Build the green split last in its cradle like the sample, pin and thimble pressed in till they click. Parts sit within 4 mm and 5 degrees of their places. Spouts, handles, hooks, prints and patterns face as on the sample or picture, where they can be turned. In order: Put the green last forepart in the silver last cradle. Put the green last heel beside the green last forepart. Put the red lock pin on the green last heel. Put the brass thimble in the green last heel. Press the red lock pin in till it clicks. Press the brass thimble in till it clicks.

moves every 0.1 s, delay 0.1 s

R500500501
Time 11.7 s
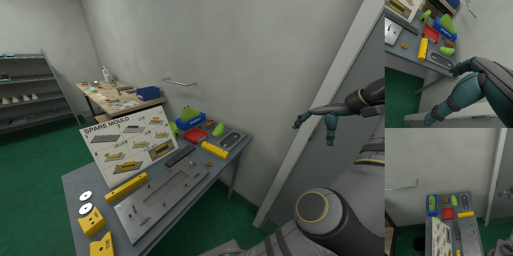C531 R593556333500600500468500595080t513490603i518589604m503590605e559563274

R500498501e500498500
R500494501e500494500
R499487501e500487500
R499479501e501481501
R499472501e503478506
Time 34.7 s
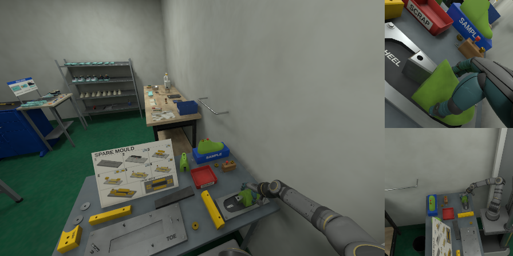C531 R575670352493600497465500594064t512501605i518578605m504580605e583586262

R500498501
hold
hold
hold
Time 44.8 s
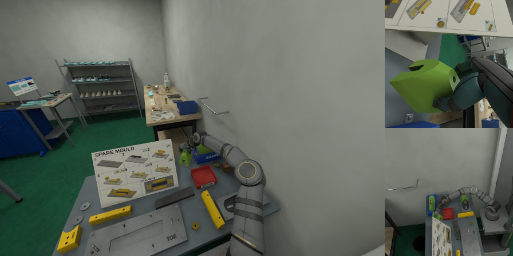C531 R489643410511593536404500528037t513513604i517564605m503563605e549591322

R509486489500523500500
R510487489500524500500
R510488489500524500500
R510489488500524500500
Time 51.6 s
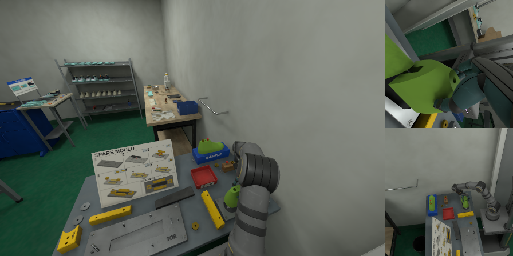C531 R554649344464593488533501406037t511513604i517564605m503563605e542569306

R501506500
R500506500
R500506500
R500506500
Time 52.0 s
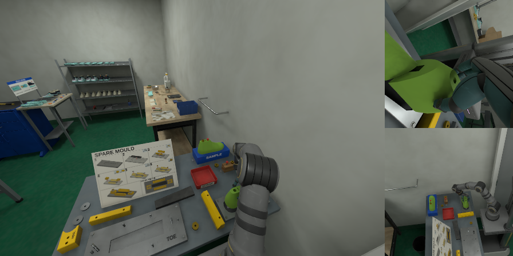C531 R555651344464593488533501406037t512513604i517564605m503563605e542570307

R500506500
R500505500
R500505500
R500505500
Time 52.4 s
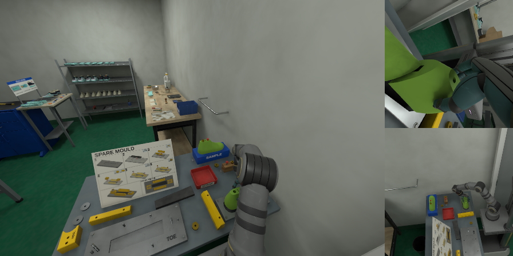C531 R555654344464593488533501406037t512513604i517564605m503563605e542570308

R500506500
R500506500
R500506500
R500506500
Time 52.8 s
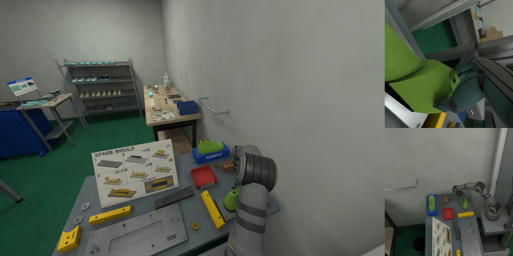C531 R555656344464593488533501406037t512513604i517564605m503563605e542571309

R500506500
R500506500
R500505500t503531491
R500505500
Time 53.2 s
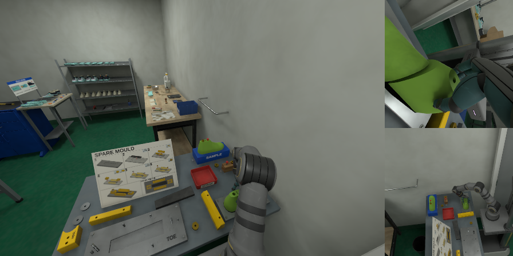C531 R555659344464593488533501406037t512513604i517564605m503563605e543572310

R501505501
R501506501
R501506501
R501505500
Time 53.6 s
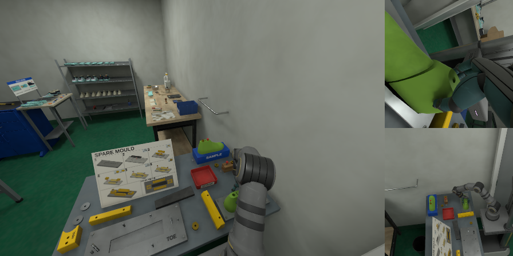C531 R555661344464593488533501406037t512513604i517564605m503563605e543573311

hold
hold
R500501500
hold
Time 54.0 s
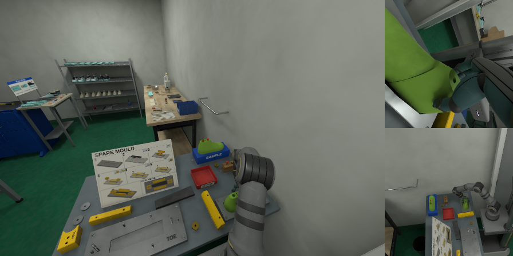C531 R555662344464593488533501406038t512513604i517564605m503563605e543573311

hold
Rt501516497i500490498m500494498
R499500500t500499500i500499500m500499500
Ri500501500m500501500
Rt500499500i500502500m500502500
Rt500499500i500502500m500502500
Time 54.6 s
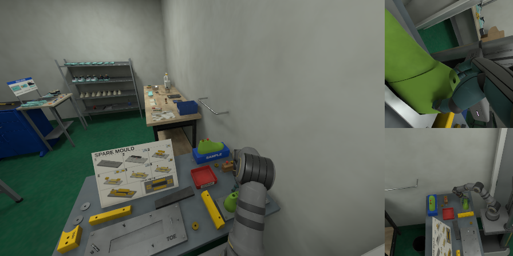C531 R555662344464593488533501406041t512510605i517565605m503564605e543573311

Rt500498500i500503500m500503500
Rt500493500i500508500m500508500
Rt500495500i500507500m500507500
Rt500498500i501503500
R500498501t500498500i501502500m500503500
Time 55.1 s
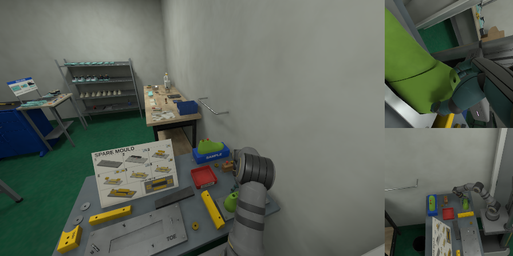C531 R555662344464593488533501406054t512505605i517573605m503571605e543573311

R500493501i500502500m500503500
R500486501i500502500
R500474501500499500500
R500465502500498499500t501503500i500497500m501497500
